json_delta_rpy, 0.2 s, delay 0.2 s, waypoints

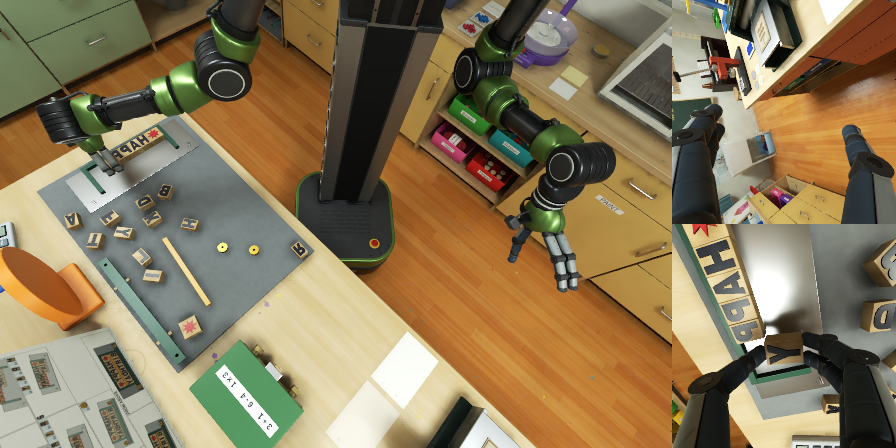R 153 -728 71, 0 1 -100, 82 58 1, 35, tips 0 -26 145, 12 26 146, -12 26 147. L 495 295 252, 77 14 -62, -61 -9 -78, 126, tips 0 75 145, 12 -74 147, -12 -74 147. Base. Camera 679 -203 869, -41 10 -91, 2 99 10

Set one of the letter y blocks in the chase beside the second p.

{"right": {"position": {"x": -9.8, "y": -23.2, "z": -0.3}, "rotation": {"roll": -0.9, "pitch": 0.3, "yaw": 8.8}, "grip": 0.16, "thumb": {"thumb_x": 0.0, "thumb_y": 8.4, "thumb_z": -2.1}, "index": {"index_x": 0.0, "index_y": -8.4, "index_z": -2.0}, "middle": {"middle_x": 0.0, "middle_y": -8.4, "middle_z": -2.0}}, "left": {"position": {"x": 0.4, "y": 0.0, "z": -0.2}, "rotation": {"roll": -0.2, "pitch": 0.6, "yaw": 0.2}, "index": {"index_x": 0.0, "index_y": -0.1, "index_z": 0.0}, "middle": {"middle_x": 0.0, "middle_y": -0.1, "middle_z": 0.0}}, "base": {"forward": 0.1, "left": 0.1, "turn_left": 0.0}}
